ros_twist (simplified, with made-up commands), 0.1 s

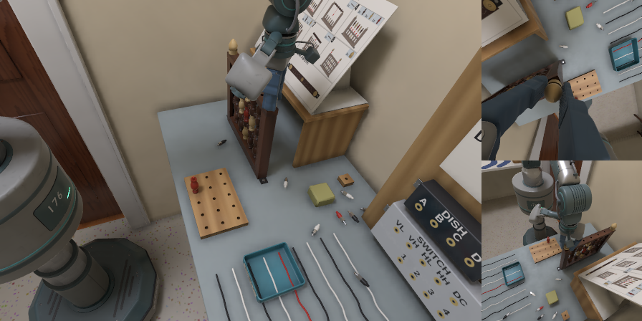R 706 119 293, -1 0 -100, -42 -91 1, 26. Camera 591 -421 690, 6 67 -74, 100 -6 4

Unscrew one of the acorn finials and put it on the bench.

twist: {linear: {x: 0.017, y: -0.004, z: 0.001}, angular: {x: 0.00, y: 0.05, z: 1.10}}
gripper: {position: 0.000}
